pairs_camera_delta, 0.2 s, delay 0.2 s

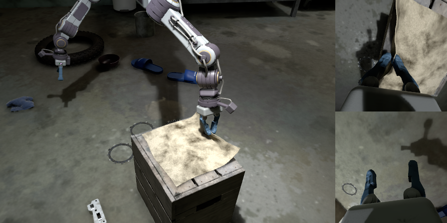R -547 -190 1342, -23 82 53, -37 -58 73, 72. L 142 63 875, 9 94 34, -89 23 -40, 1. Base. Camera 928, 0 -78 -62

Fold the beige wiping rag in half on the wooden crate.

R: position x=+0 y=+0 z=+0 | L: position x=-37 y=+16 z=-13 rotation rx=+7.0 ry=+8.7 rz=-10.7 grip=-1 | base forward=+0 left=+0 turn_left=+0.0
